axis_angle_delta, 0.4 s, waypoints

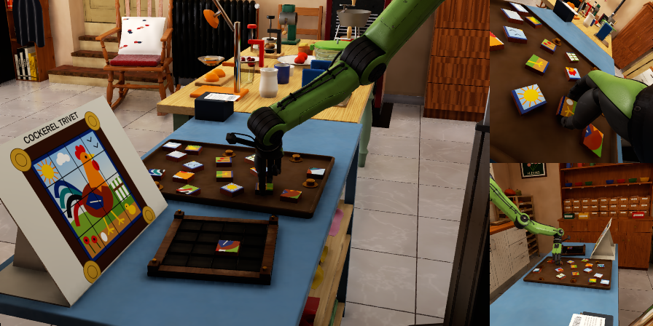R 349 -504 23, -1 -1 -100, -87 -48 1, 41, tips 15 18 124, 24 73 125, 6 75 125, -10 40 64. Base. Camera 1404 276 605, -73 -58 -37, -63 78 1

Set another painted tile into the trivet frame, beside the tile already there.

position: 0.0 -0.1 3.0; rotation: -0.56 0.67 0.49 0.4; gripper: 2.6; thumb: 0.1 1.1 -0.2; index: -0.1 -0.5 -0.1; middle: 0.0 -0.7 -0.1; ring: 0.0 0.0 -0.4
base: 0.0 0.0 0.0
